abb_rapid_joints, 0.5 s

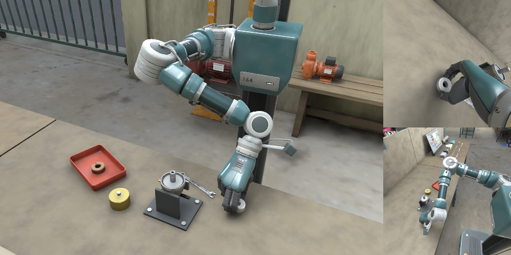R joints 99 13 -113 108 -124 81 -63, 505 65 21, 0 1 -100, 97 -24 0, 36, tips 15 21 124, 24 72 126, 6 71 125, -10 40 62, -21 40 56. Torso joints 575. Camera 1126 169 686, -77 -30 -56, -37 93 1
MoveAbsJ [99.2,12.6,-113.3,108.0,-123.7,81.2,-62.7], vmax, fine, tool0;
g_MoveTo 35.7;
Set_thumb [15.3,20.8,124.2];
Set_index [23.8,71.9,125.5];
Set_middle [5.9,71.2,125.0];
Set_ring [-9.7,40.5,62.1];
Set_little [-20.9,39.9,56.3];
Set_torso [574.8];

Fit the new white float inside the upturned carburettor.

MoveAbsJ [109.1,19.2,-107.7,111.1,-113.8,82.0,-72.4], vmax, fine, tool0;
g_MoveTo 20.9;
Set_thumb [16.0,30.6,122.6];
Set_index [22.9,67.0,124.9];
Set_middle [5.9,66.4,123.4];
Set_ring [-9.7,41.4,57.5];
Set_little [-21.2,40.8,53.1];
Set_torso [575.8];
